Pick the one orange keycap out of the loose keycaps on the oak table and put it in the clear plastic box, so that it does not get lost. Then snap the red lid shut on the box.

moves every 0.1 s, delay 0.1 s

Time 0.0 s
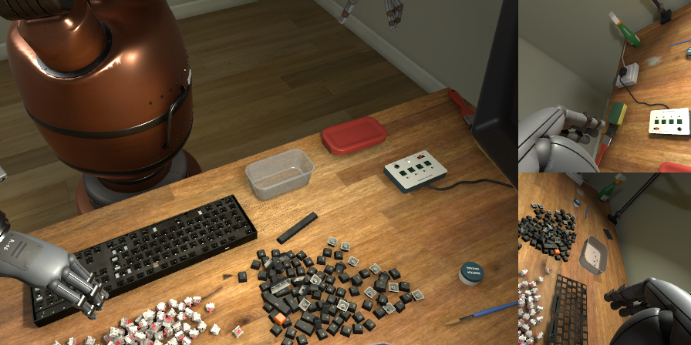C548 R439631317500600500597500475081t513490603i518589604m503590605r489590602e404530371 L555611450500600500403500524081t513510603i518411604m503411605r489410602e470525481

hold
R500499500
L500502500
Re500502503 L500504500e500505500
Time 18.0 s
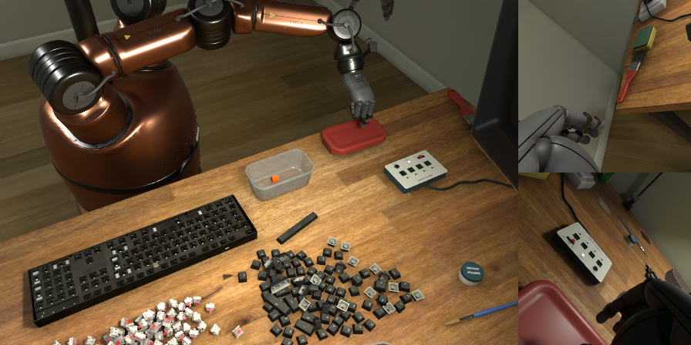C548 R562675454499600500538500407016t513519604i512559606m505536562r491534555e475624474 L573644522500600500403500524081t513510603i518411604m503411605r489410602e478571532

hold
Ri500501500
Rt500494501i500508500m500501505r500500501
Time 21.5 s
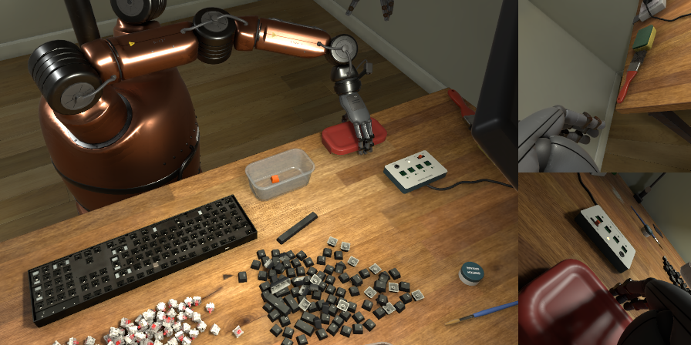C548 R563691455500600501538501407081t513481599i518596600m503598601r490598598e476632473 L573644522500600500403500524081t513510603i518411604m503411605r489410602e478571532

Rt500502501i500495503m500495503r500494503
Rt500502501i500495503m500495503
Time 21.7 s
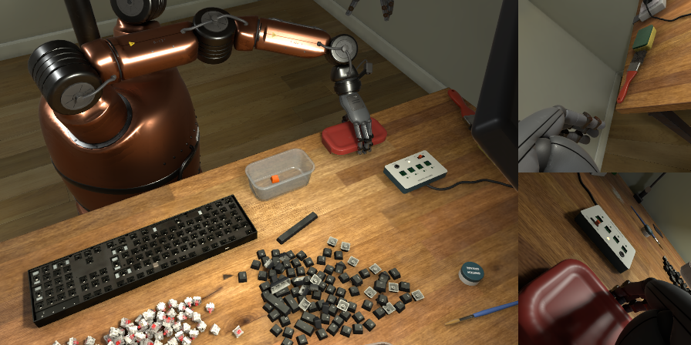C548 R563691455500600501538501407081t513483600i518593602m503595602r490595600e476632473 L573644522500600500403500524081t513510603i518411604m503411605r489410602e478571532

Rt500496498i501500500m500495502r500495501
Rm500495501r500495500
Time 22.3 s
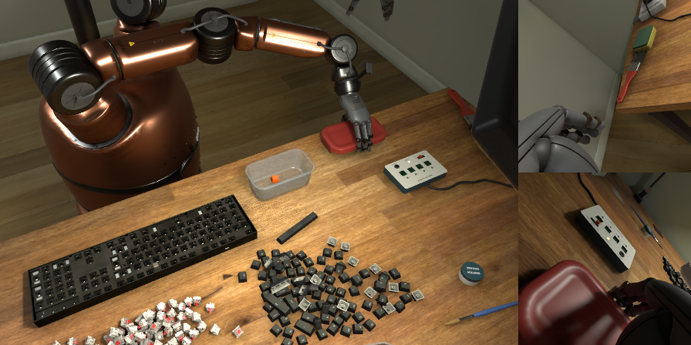C548 R563691455500600501538501407081t513479598i518592603m503586605r490585602e476632473 L573644522500600500403500524081t513510603i518411604m503411605r489410602e478571532

Ri500501500m500494500
Rm500499500
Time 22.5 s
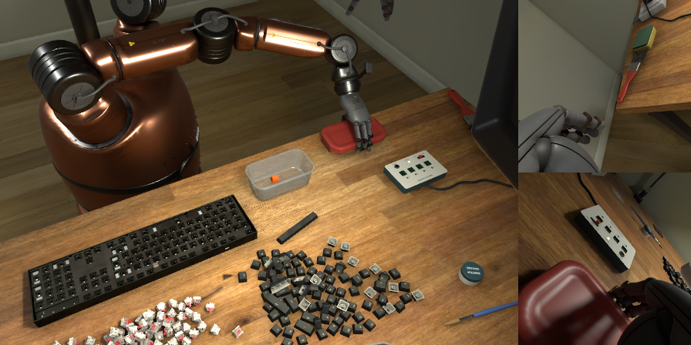C548 R563691455500600501538501407081t513478597i518592602m503583605r490583602e476632473 L573644522500600500403500524081t513510603i518411604m503411605r489410602e478571532

Rt500505502i500497501
Rt500510504i500494502m500498501
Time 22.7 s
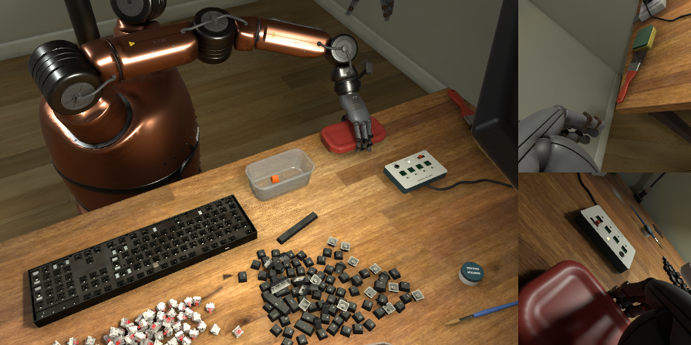C548 R563691455500600501538501407081t513478597i518593602m503583605r490583602e476632473 L573644522500600500403500524081t513510603i518411604m503411605r489410602e478571532

R500496500t500511505i500494502r500499501
R500488500m500496500r500498501
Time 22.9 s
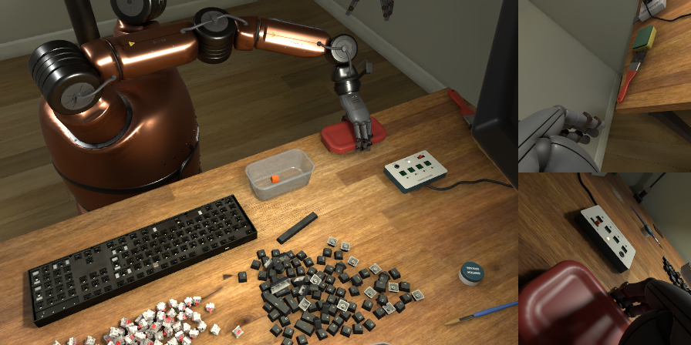C548 R563691455500600501538501407081t513480598i518589604m503584605r490584602e476632473 L573644522500600500403500524081t513510603i518411604m503411605r489410602e478571532

R499477500t499507503m500494500r500495501
R499467500499500500500t499506502r500496501
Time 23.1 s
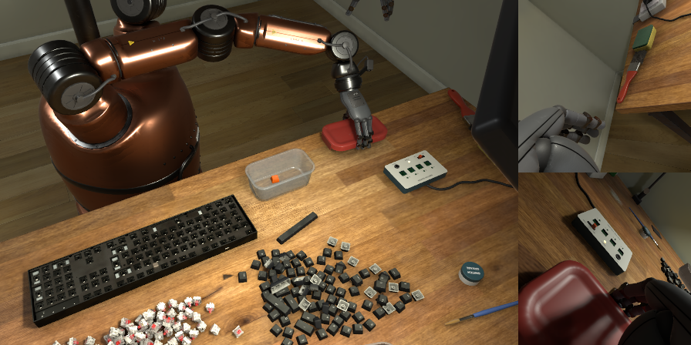C548 R563688455500600501538501408081t514482599i518588604m503585605r490584602e476631473 L573644522500600500403500524081t513510603i518411604m503411605r489410602e478571532

R496463497498500500500i500497500m500493500
R490463493497499501500t498507503e489480514
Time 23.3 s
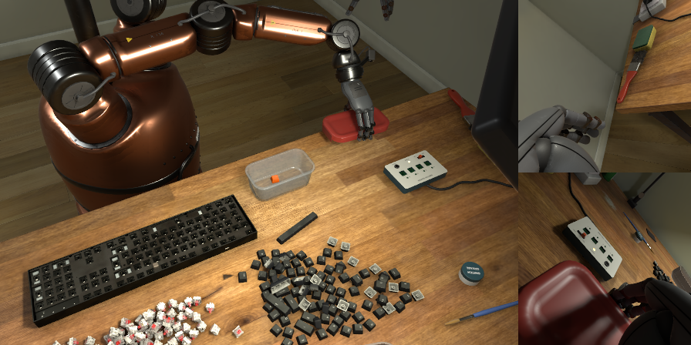C548 R563680454500600500538500408081t514481598i518587604m503584605r489584602e475627474 L573644522500600500403500524081t513510603i518411604m503411605r489410602e478571532

R480470486497499501500i500498500e482479523
R470481478497499501500e474480529
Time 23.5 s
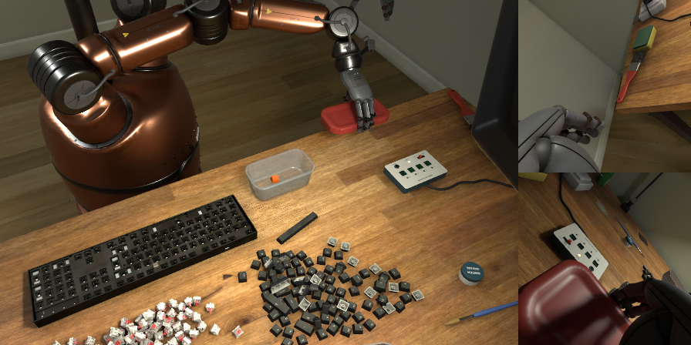C548 R560672452499600498539498408081t513481598i518586604m503584605r489584602e473622477 L573644522500600500403500524081t513510603i518411604m503411605r489410602e478571532

R463491473497499501500t499509504i500500501r501498500
R460496471497500501500
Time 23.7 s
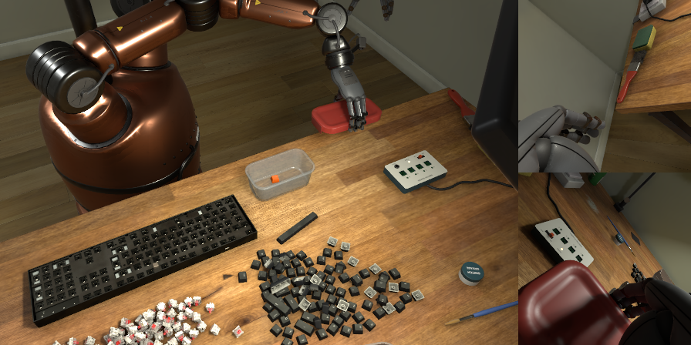C548 R553669447499600496540497408081t512481598i518586604m503584605r489584602e467617483 L573644522500600500403500524081t513510603i518411604m503411605r489410602e478571532

R459499470496500501500
R460500470496500501500
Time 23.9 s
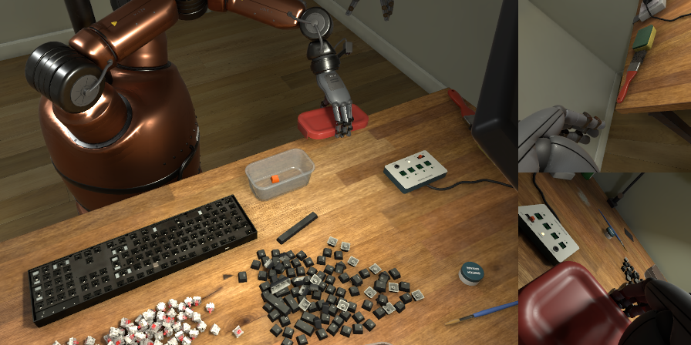C548 R544669441498600494540495408081t512481599i518587604m503584605r490584602e461613489 L573644522500600500403500524081t513510603i518411604m503411605r489410602e478571532

R460500470497499501500
R460500470497499501500t500508503r500497500
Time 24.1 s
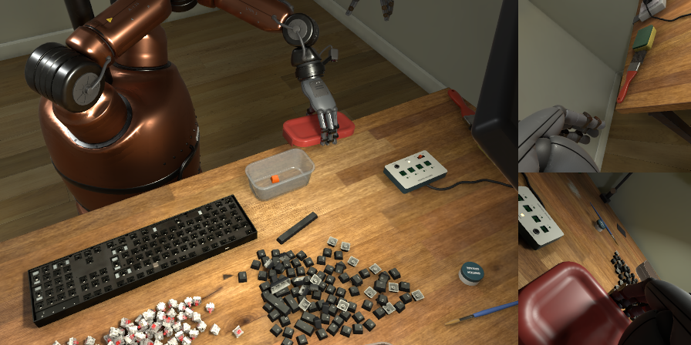C548 R535669434498600491541493409081t512481599i518587605m503584605r490584602e456610492 L573644522500600500403500524081t513510603i518411604m503411605r489410602e478571532

R461500471497500501500e486481503
R464501474497500501500e488480500
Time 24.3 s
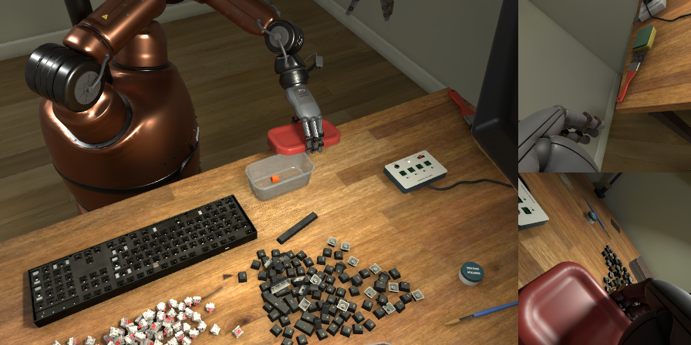C548 R526669428498599489541491409081t513481599i518587605m503584605r490584602e452606494 L573644522500600500403500524081t513510603i518411604m503411605r489410602e478571532

R471503479
R482507486499500500500
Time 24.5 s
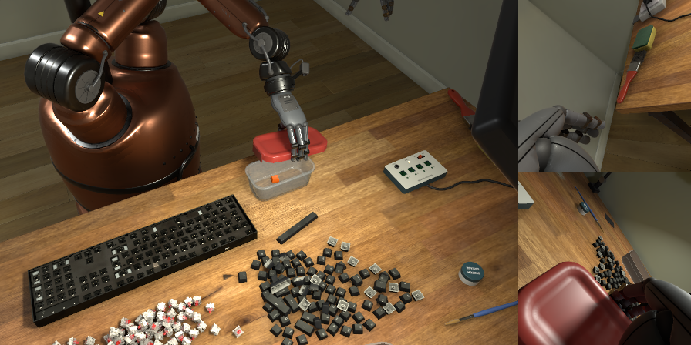C548 R518669422497599487542489410081t513481598i518587605m503584605r490584602e450601494 L573644522500600500403500524081t513510603i518411604m503411605r489410602e478570532

R491507493
hold
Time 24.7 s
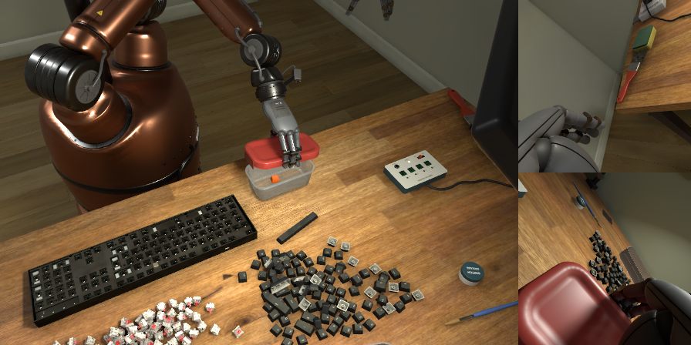C548 R515671420497599487542489410081t513481598i518587605m503584605r490583602e449599493 L573644522500600500403500524081t513510603i518411604m503411605r489410602e478571532

hold
hold
R501504499501499501500
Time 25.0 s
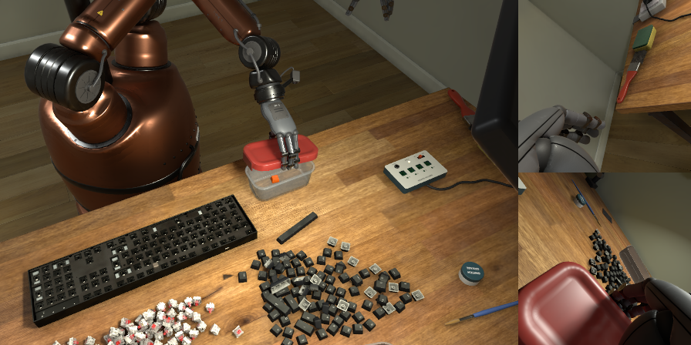C548 R515671419497599487542489410081t513481598i518587605m503584605r490583602e449600493 L573644522500600500403500524081t513510603i518411604m503411605r489410602e478570532

R501509498503499501500
R500510498503499501500
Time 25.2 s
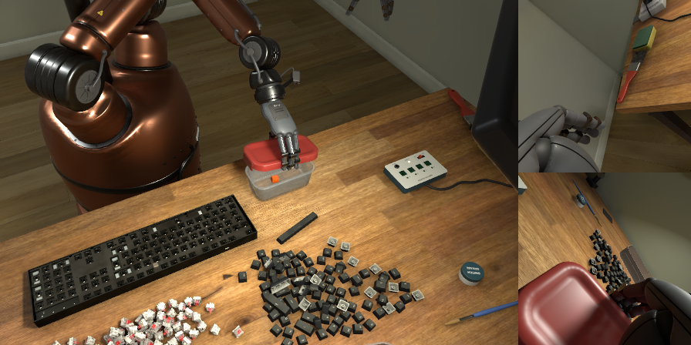C548 R515672419497599487542490410081t513481598i518587605m503584605r490583602e449599493 L573644522500600500403500524081t513510603i518411604m503411605r489410602e478570532

R500508499
R500508500
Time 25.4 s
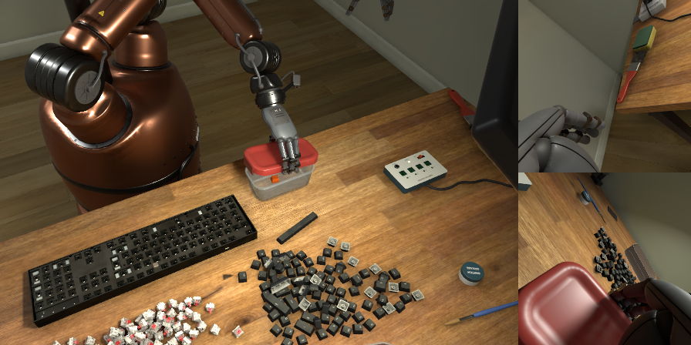C548 R515674419496599489543492410081t513481598i518587605m503584605r490583602e451598491 L573644522500600500403500524081t513510603i518411604m503411605r489410602e478570532

R500508499
R499505497
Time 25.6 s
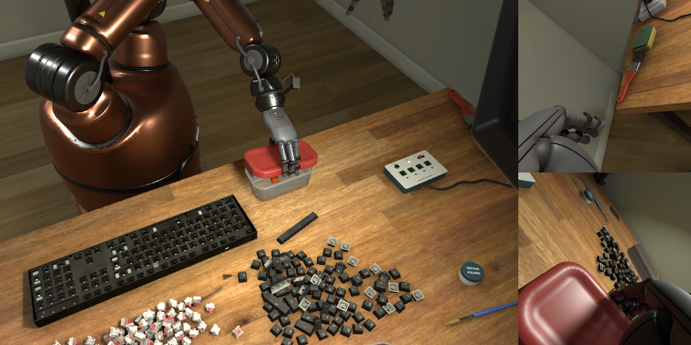C548 R515676419496599490543492410081t513481598i518587605m503584605r490583602e452599491 L573644522500600500403500524081t513510603i518411604m503411605r489410602e478570532

R498501496
R498500496500500499500
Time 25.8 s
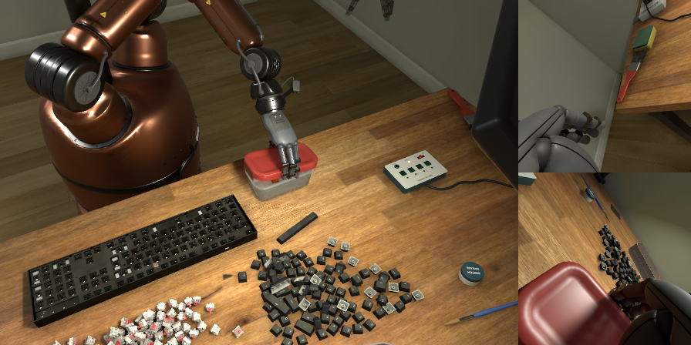C548 R515678418496599490543492410081t513481598i518587605m503584605r490583602e452599491 L573644522500600500403500524081t513510603i518411604m503411605r489410602e478570532

R498500495501500499500
R498502495504500497500
